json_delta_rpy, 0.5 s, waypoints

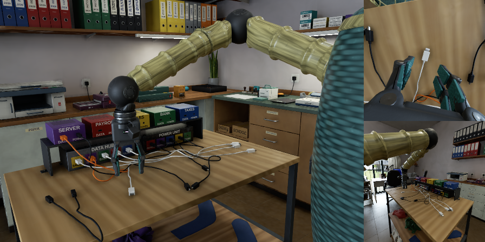R 703 -1 77, 0 0 -100, 71 70 0, 58. Base. Camera 132 565 398, 54 -81 -23, -84 -55 -2

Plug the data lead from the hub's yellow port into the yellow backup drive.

{"arm": {"position": {"x": -2.4, "y": 0.3, "z": -3.6}, "rotation": {"roll": 0.2, "pitch": 0.1, "yaw": 0.5}}, "base": {"forward": -0.1, "left": 0.0, "turn_left": 0.0}}
